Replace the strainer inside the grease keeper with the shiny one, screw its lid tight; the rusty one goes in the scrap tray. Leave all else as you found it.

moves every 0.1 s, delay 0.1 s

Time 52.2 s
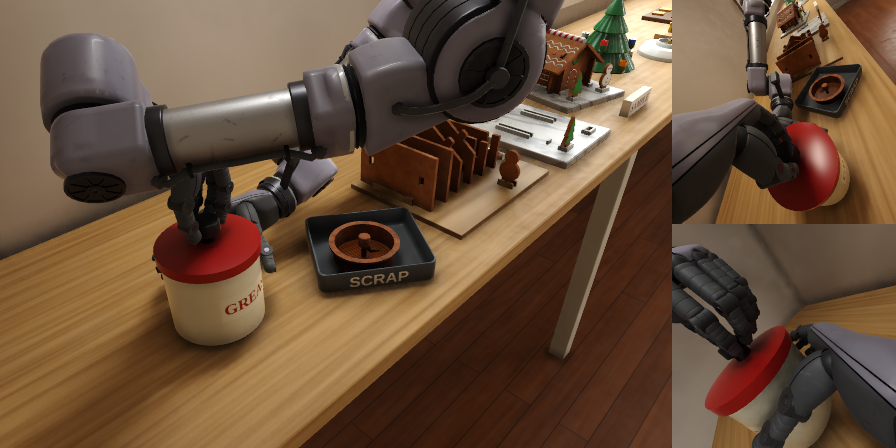C534 R460610385494528404400500506096t515475617i527618616m505620617r483619614l458614595e530536455 L460590381499600500466499406029t515475624i522431625m505431625r488437621l468436609e527533358

L500500500500512499500i500499500m500499500r500498500l500498500
L501501499500479499500t500501500i500499500m500499500r500498500
L501501500499454500500t500503500i500497500m500497500r500496500l499497500
L502501500499442500500t500507500i501493500m500494500r499492500l498492500
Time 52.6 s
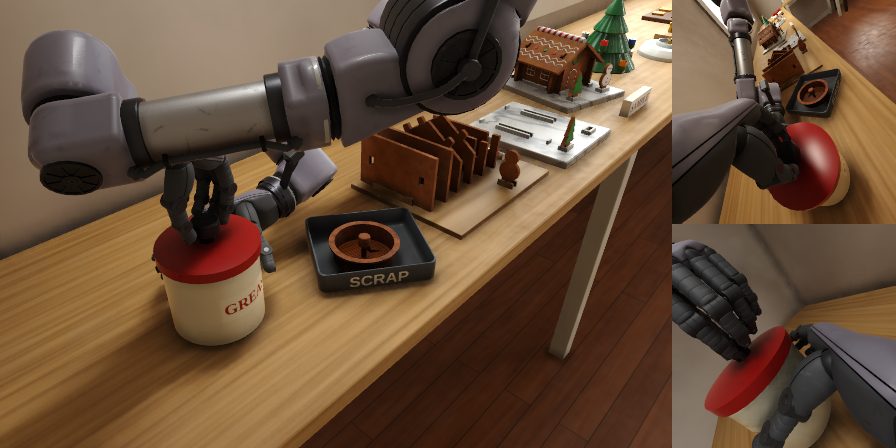C534 R460610386495528404400500506096t515475617i527618616m505620617r483619614l458614595e530536455 L460590381499600500449500414032t515476625i523429626m505430625r488436622l468435609e522532359

L501500501500439500500m500494500r499490500l498490500
L500500500501438501500i500497500m500497500r499491500l498491500
L500500501500439501500t500495500i500503500m500503500r500503500l501503500
L501500501500438501500t500492500i499507500m500507500r500505500
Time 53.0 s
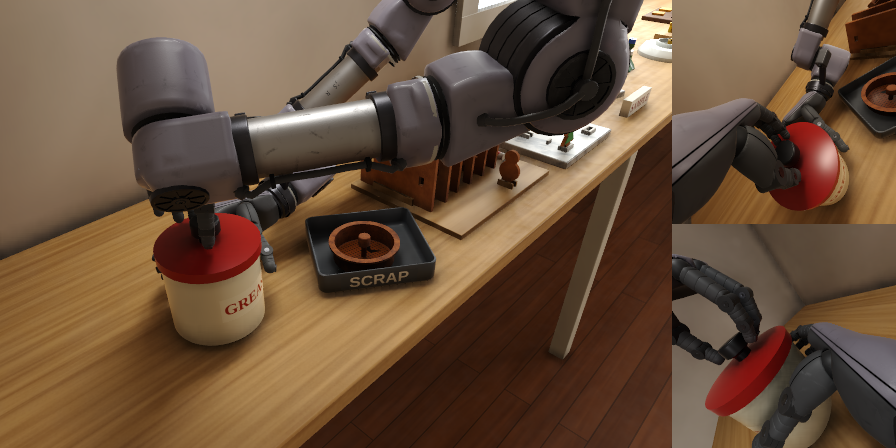C534 R460610385495528404400500505096t515475617i527618616m505620617r483619614l458614595e530536455 L460590381500600499542499409045t515483625i523423626m505424625r487425622l466424610e543536358

L500499501500442501500i499510500m500510500l502509500
L500499500500462501500t500495500i499506500m500505500r500505500l501503500
L500499500500483501500t500498500m500500499r500505500l501503500
L500500499500495501500t501488497i500505498m500503498r500505500l501503500
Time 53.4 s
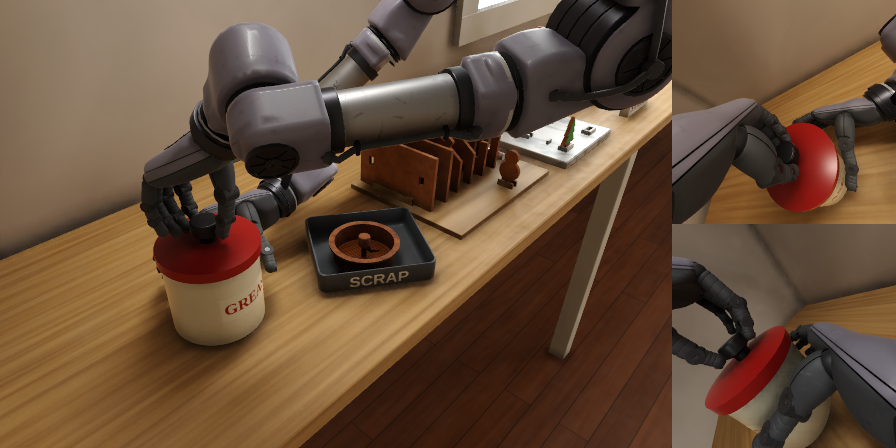C534 R460610386495528404400500506096t515475617i527618616m505620617r483619614l458614595e530536455 L461590381501600500590499456031t515476625i522431626m505430626r487432622l468432610e560535368

L500500500500502501500t502478494i499511497m500507498
L500500500500524500500t502480494
L500500500500547500500t502482495r500501500l500501500
L500500499500559500500r500501500
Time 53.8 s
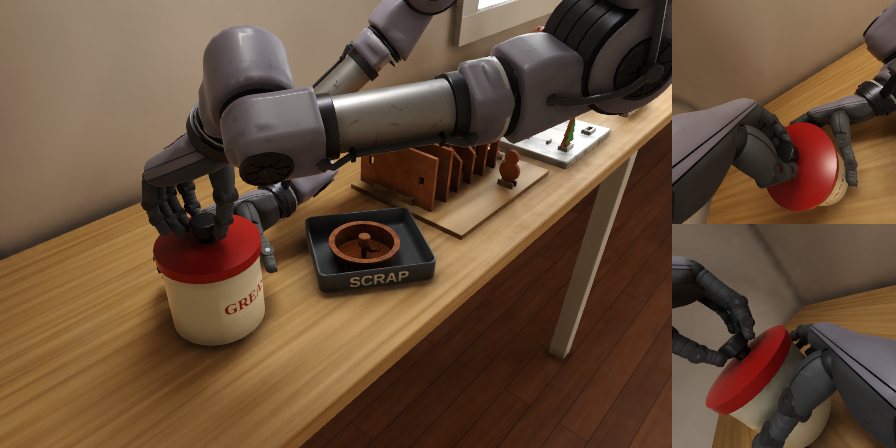C534 R460610385495528404400500506096t515475617i527618616m505620617r483619614l458614595e530536455 L461590381500600499578499437028t514474624i522431625m505430625r488436622l468435610e559535366

L500500500500560500500t502480494i499512497m500507498
L499500500500561499500t503479494m500508498
L499500500500561499500t502483495i499510497m500506498
L500500500500560499500t501494499i500503500m500502500
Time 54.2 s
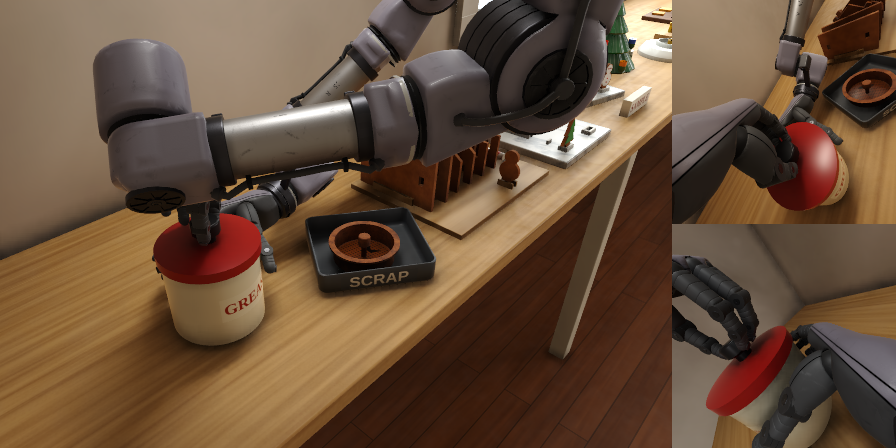C534 R460610385494528404400500506096t515475617i527618616m505620617r483619614l458614595e530536455 L461590381499600499501499400028t515474624i522431625m505431625r488437622l468436610e538536357

L500500500500558499500t499500500i500499500m500499500
L500500500500539499500t500501500r500499500l500499500
L500500501500513499500i500499500m500499500r500498500l500498500
L501500500500480499500t500501500i500499500m500499500r500498500
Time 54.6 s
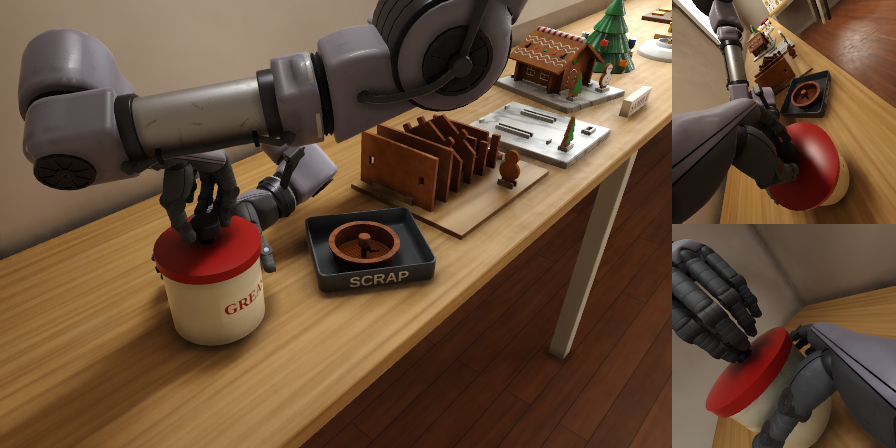C534 R460610386494528404400500506096t515475617i527618616m505620617r483619614l458614595e530536455 L460590381499600500439499421032t515476625i523430626m505429626r488436622l468435610e520531359

L501500500500454500500t500502500i500497500m500497500r500496500l499496500
L502501500500442500500t500507500i501494500m500494500r499491500l498492500
L501501501500439500500r499490500l498491500
L500500501500439500500t500504500i500497500r499492500l498492500
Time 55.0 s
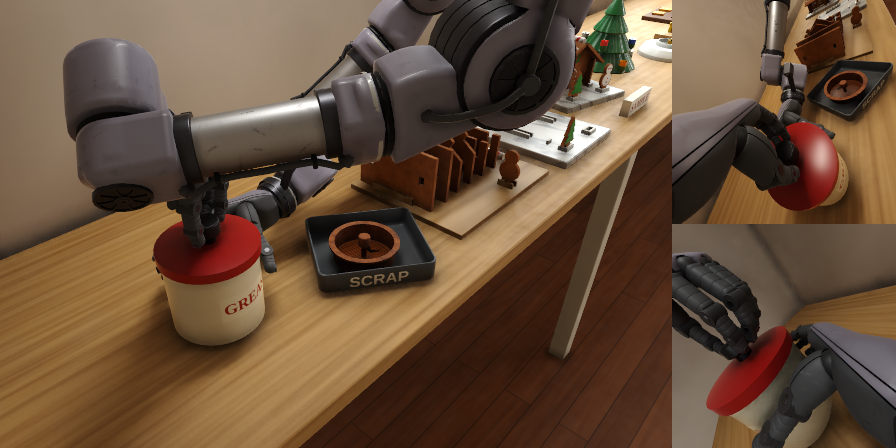C534 R460610385495528404400500505096t515475617i527618616m505620617r483619614l458614595e530536455 L461590381500600499499499400041t515480625i523425626m505425626r487429622l467429610e532535357

L501500500500438500500t500495500i500503500m500503500r500503500l501502500
L501500501500439501500t500492500i499507500m500507500l501507500
L500500501500442501500i499510500m500510500l502509500
L500499501500460502500t500495500i499506500m500506500r500505500l501503500
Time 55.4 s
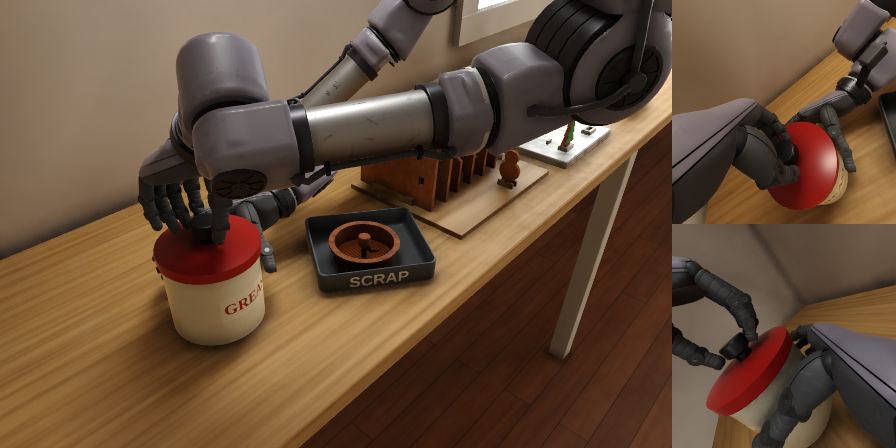C534 R460610385495528404400500505096t515475617i527618616m505620617r483619614l458614595e530536455 L461591381501600499577499436033t515477625i523428626m505428626r487429622l467430610e554536362

L500499500500482502500t500499499i500502499m500502499r500505500l501503500
L500499499500494501500t502488497i500506498m500503498r501506500l501503499
Lt502478493i499512496m500506497
Lt503472491i499516496m500509497
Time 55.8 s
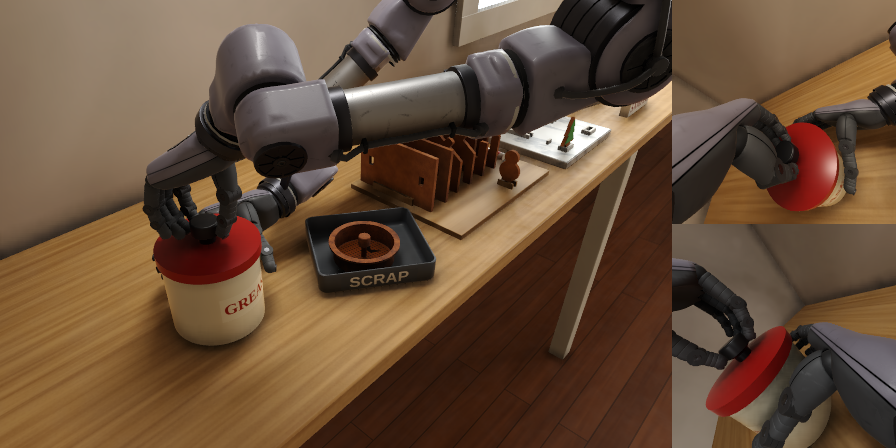C534 R460610386495528404400500506096t515475617i527618616m505620617r483619614l458614595e530536455 L461590381500600500591500459029t515474624i522431625m505430626r488436622l468435609e561534369

Lt502480494i499512497m500507498
L499499499500504500500t502482495
L499500499500523500500t502483495
L499500499499544500500i499511497
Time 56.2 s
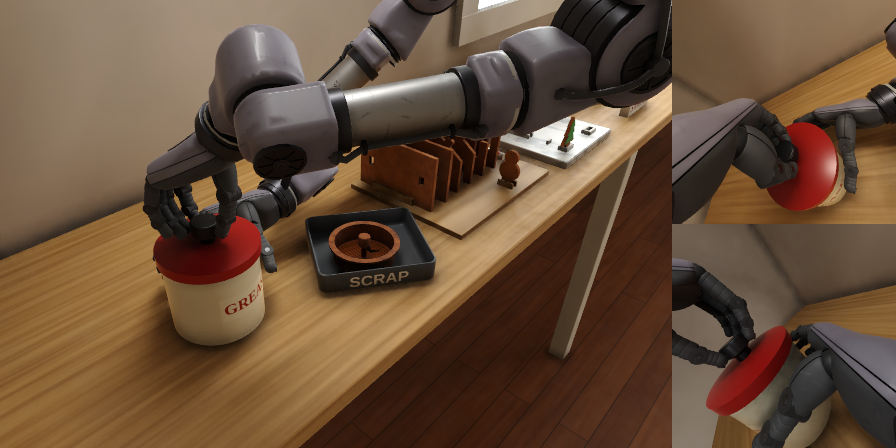C534 R460610386495528404400500506096t515475617i527618616m505620617r483619614l458614595e530536455 L461590381500600500588500453028t515473624i522431625m505430626r488437622l468435609e561535369

L499500499500554500500t502481495i499512497
L499500499500557499500t501479494
L499500499500557499500t502477493i499513497m500508498
L499500499500557500500t501483495i499510497m500506498
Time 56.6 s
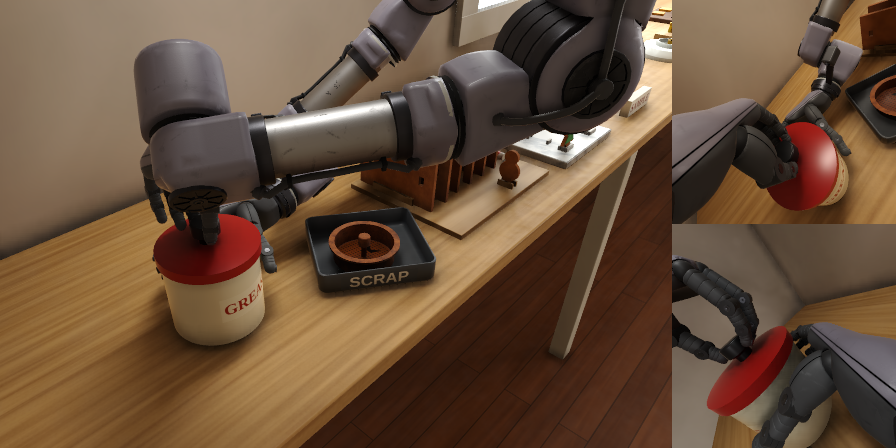C534 R460610385494528404400500506096t515475617i527618616m505620617r483619614l458614595e530536455 L461591381500600499540499408028t515474624i522431625m505430625r488437622l468435609e546536359

L499500500501557500500t501494499i500503500m500502500
L500500500500552499500t500501500i500499500m500500499
L500499500500533499500m500499500r500499500l500499500
L500500501500511499500t500501500r500498500l500498500
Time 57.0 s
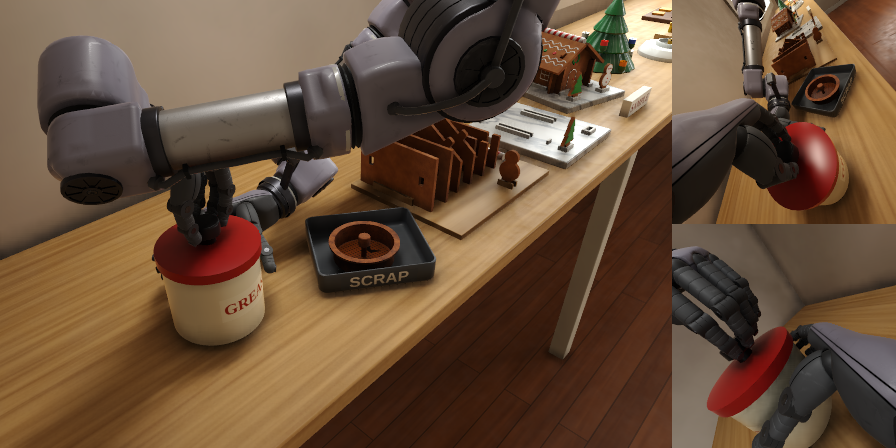C534 R460610385494528404400500506096t515475617i527618616m505620617r483619614l458614595e530536455 L460591381499600500456499410031t515475624i523430626m505429626r488437622l468435609e526533358

L501501500500481499500i500499500m500499500r500498500
L500500501500457499500t500503500i500497500m500497500r500496500l499497500
L502501500500447500500t500507500i501493500m500494500r499492500l498492500
L501501501500443500500t500507500i500495500r499490500l498490500
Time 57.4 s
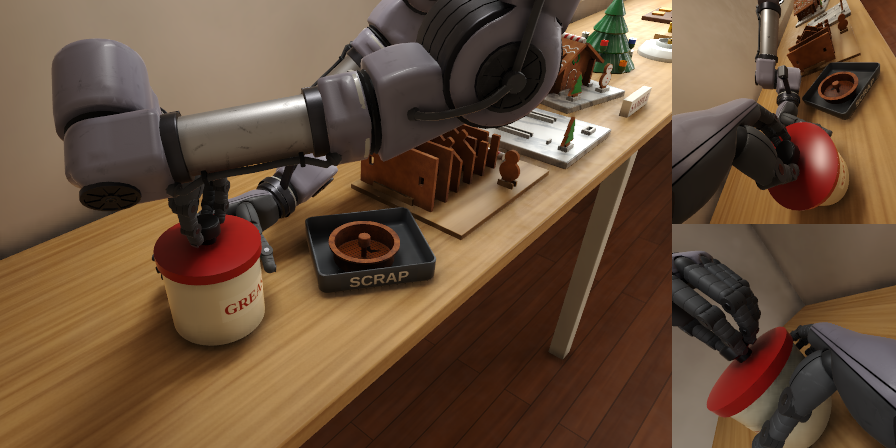C534 R460610385495528404400500506096t515475617i527618616m505620617r483619614l458614595e530536455 L460590381500600499490499400035t515477624i523427626m505427626r487433622l468432609e530534357

L501500501500444500500t500504500i500498500m500498500r499492500
L500500500500444501500
L501501500500443501500
L501503501500448501500t500497500i500502500m500502500r500502500l501503500
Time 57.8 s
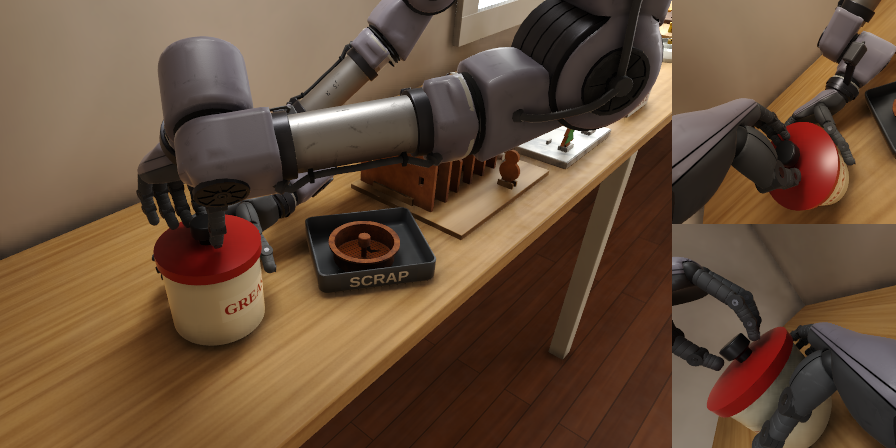C534 R460610385495528404400500505096t515475617i527618616m505620617r483619614l458614595e530536455 L461591381501600499566499425044t515483624i523424626m505424626r487424622l466423609e551536360

L500504501500465501500t500493500i499506500m500506500r501506500l501507500
Rt500501500i500499501m500499501r500497502l500499501 L500505500500486501500t500490500i499509500m500509500r501509500l502509500
Rt500505502i500496503m500495504r501494504l501495504 Lt500489500i499510500m500510500r501510500l502510500
Rt500508504i499493505m500492506r501491505l502492506 L500501500500499500500t500499500i500503500m500506500r500505500l501505500
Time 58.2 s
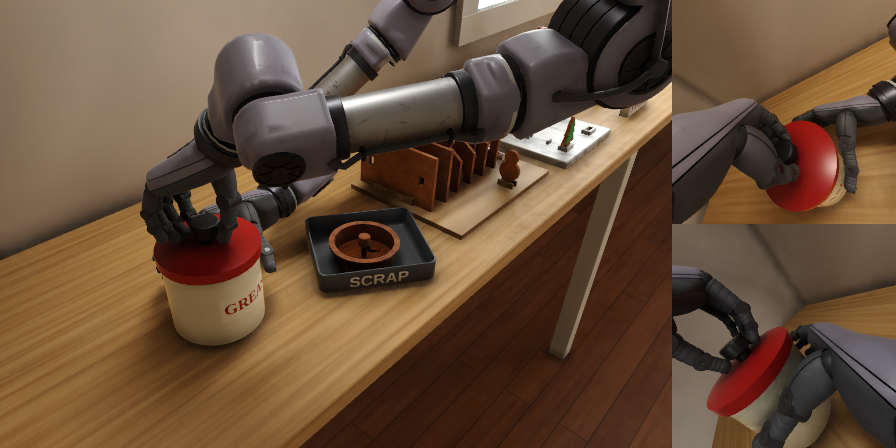C534 R460610385495528404400500506096t515476617i527618617m505619618r483618615l458613595e530536455 L461593381500600500591500457031t515476625i523430626m505431626r487431622l467431609e561535368

R500500501t500510505i499490506m500490506r501490506l502491507 Lt500495499i500505499m500502499r500505500l501504500
Rt500508504i499489506m500489505r501489504l502491506 L501500500500503500500t501483495i499510497m500504498
R500500501t500493496i499489504m500489502r501489502l502492505 L501501500499521500500t503471490i499516495m500507496
R500500501t500490495i500499500m500495501r501490500l502492504 L501500500500540500500t504470489i499518494m500509496
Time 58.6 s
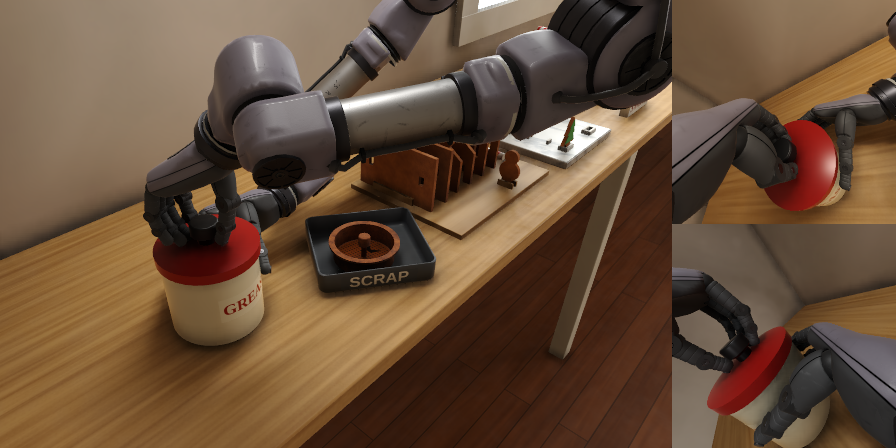C534 R460610386495528404400500506096t515481620i526609623m505607625r484605622l460602603e531536455 L461593381500600500588500453027t514474624i522432626m505432626r488437622l469437609e561535368

R500500501t500519506i500495502m500500499r500499500l500499501 L500499500500549500500t505470489i499518495m500510497r500501500
Rt500534510i499490503m500497501 L499499500500550500500m500510497r500502500l500501500
R501500502t500542508i499483504m500493501 L498499500500542500500
Rt500536506i499480504m500489501r500494501 L499500500501533500500
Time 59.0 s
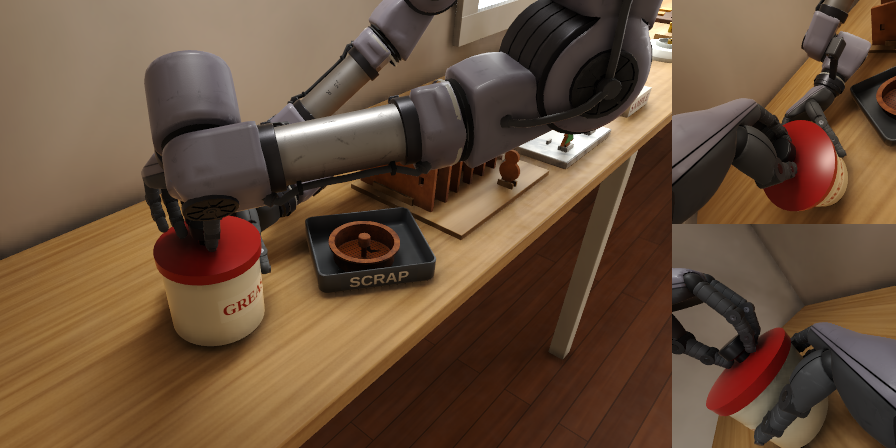C534 R460610386495528404400500506096t515483621i526608624m505607625r484603621l461599605e531536455 L461593381499600499539499408025t514473624i522433626m505433626r488439622l469437609e548536359

Ri499480505r501491502 L500500501500528499500
L501500501500526499500
Rm500488502 L501500502500526500500
Rt501534506i499480505 L501500501500526500500
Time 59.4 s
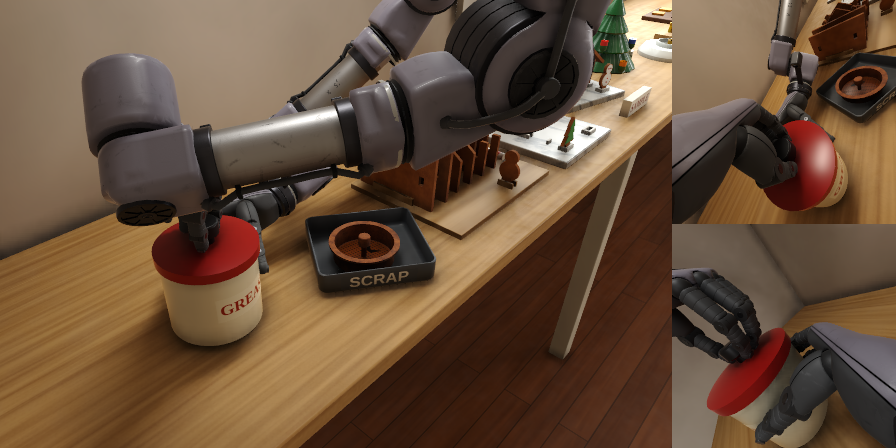C534 R460610386494528404400500506096t515484621i526607624m505606625r484602622l461599605e531536455 L460593381499600500499500400025t515473624i522432626m505433626r488440622l469438609e536535356

L501500501500526499500
L501500501500526499500
L501500502500526500500
L502500501500525500500t502472490m500508497
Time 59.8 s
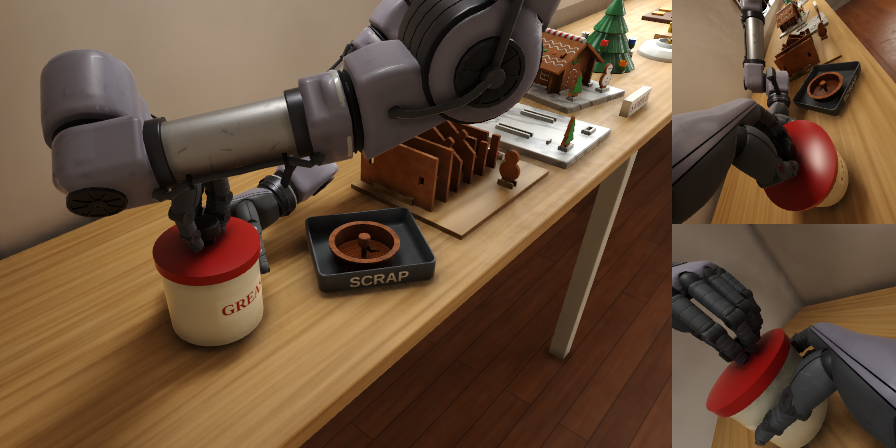C534 R460610386494528404400499506096t515483621i526606624m505605625r484601622l461599605e531536455 L460593380499600500462500408025t517473624i522432626m505434626r488440622l469438609e526533357

L502500501500518500500
R501500500500500500500 L501500501500495500500
L501500500t496472490
hold
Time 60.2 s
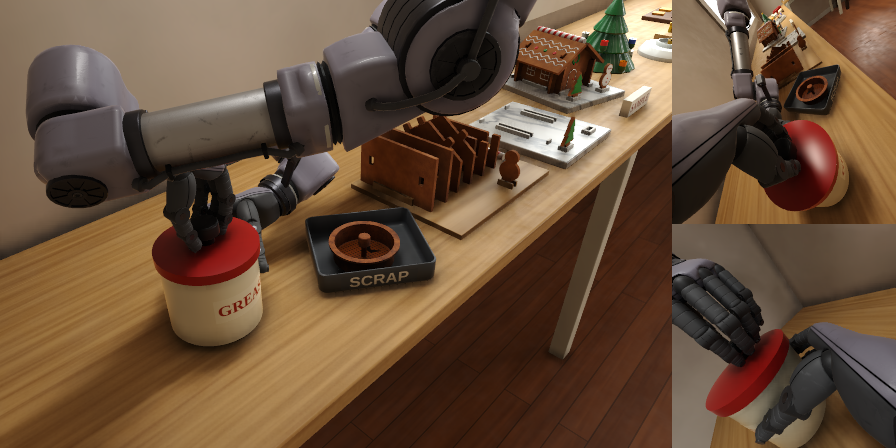C534 R460610387493528404400499507096t514484622i526606624m505604626r484600622l461599605e532536456 L460593380499600500453500412024t518473624i522433626m505434626r488440622l469438609e522532358

Rt502532506
L500500502
L500500500
Li499515495
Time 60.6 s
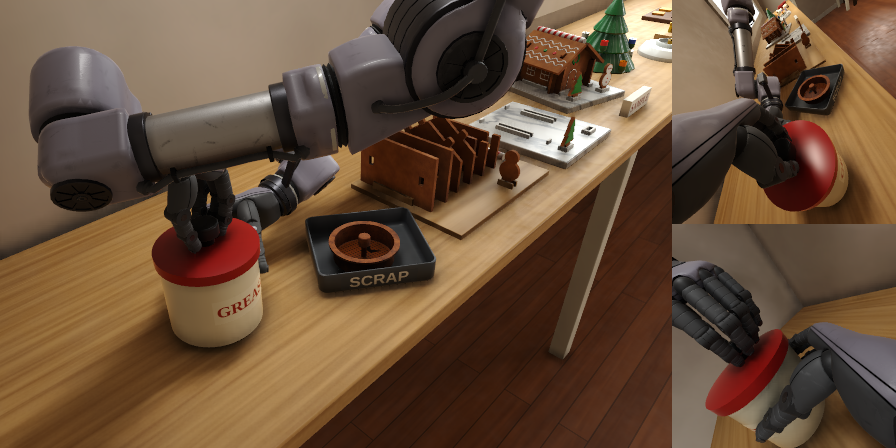C534 R460610387493528404400499507096t515485622i526606624m505604626r484600622l461599605e532536456 L460593380499600500453499412025t517473624i522433626m505434626r488440622l469438609e523532358

hold
Rt502530505i499481504 L501500502
Rt501524505i499485504m500492501r500496500 Lt500478493i499512497m500507498
Rt500509503i500494502m500497501r500499500 L500500503500497500500t500491498i500505499m500503499
R500500499500499500500t500499500i500501500m500501500r500501500 L500500504501495499500t501500500i500499500m500499500
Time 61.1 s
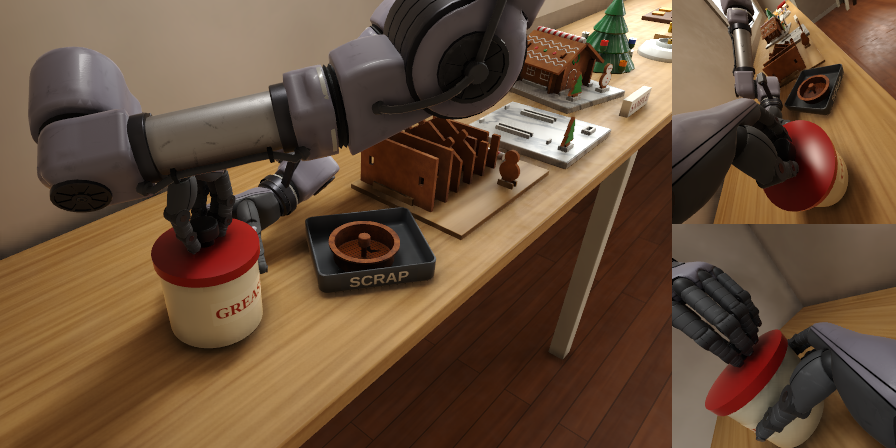C534 R460610387493528404400499507096t515486622i526605625m505604626r485599622l461599605e532536456 L460593380499600500453499412025t516473624i522433625m505434626r488440622l469438609e523532357

Rl500501499 L500500504501494499500t501500500r500499500l500499500
Rt501500500i500501499m500501499r500502500 L499499503501494500500t500499500i500498500m500498500r500498500l500498500
Rt500500499i500504498m500502499r500502500l500502499 L500499502500495501500t499497499m500498500r500498500
Rt500498499m500503499r500503500l499503498 L500499501500497500500t499498499i500497500m500497500r500497500l499497500
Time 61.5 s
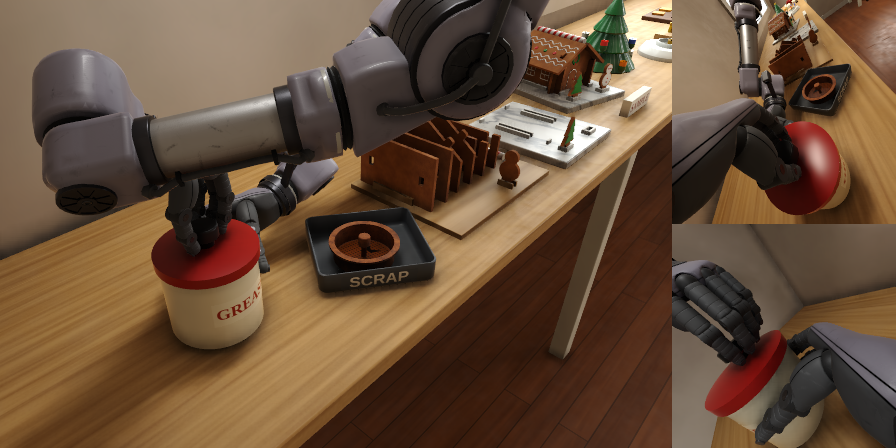C534 R460610387494528404400500506096t515483621i526606624m505605626r484601622l461600604e531536455 L460593380500600500460500409032t517479625i522432625m505433626r488439622l469437609e524533357

R501500501t500495496i501508495m500508496r499508497l498507496 L500491502500498500500t498501499i501494500m500494500r499492500l498492500
R500499502t500490494i501512492m500510494r499510496l498510493 L501480501500498501500t498503499i501492500m500492500r499491500l498489500
R501495510t500490495i502516486m500510493r499511494l498511492 L508471502502494507500t498507499i501490500m500490500r499486500l497487500
R502490520t500492495i501508492m500510493r499511493l498511490 L515467502505489513500t499510500i501490500m500490500r499486500l497488500
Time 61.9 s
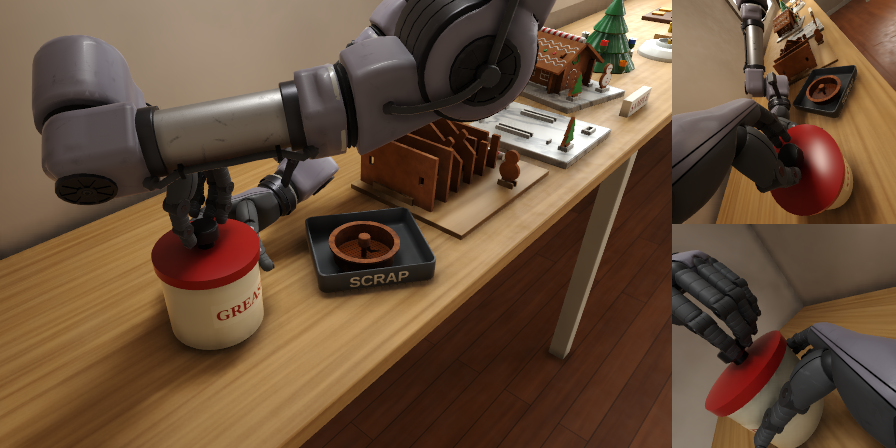C534 R460610387494528404400499506096t515477617i527613621m505613621r484609620l459608599e531536456 L460589381499600500462500407041t515482624i523426626m505426626r487431622l467429609e526533358

R504482530501500500500t500492493i501510491m500510492r499511492 L523469503507485517500t500510500i501489500m500490500r499488500l498488500
R503475535502500500500t500491492i501510493m500510492r499512491l498509490 L524472503508483520500t501510501i501489500m500490500r499488500l498490500
R502472534503500500500i501510493m500510492r499512490 L525476504508482521500t501510501i501489500m500489500r499488500l498492499
R502473528503500499500t501496497m500508493r499510491 L525479504508482521500t500510500i501490500m500489500r499488500l498493498
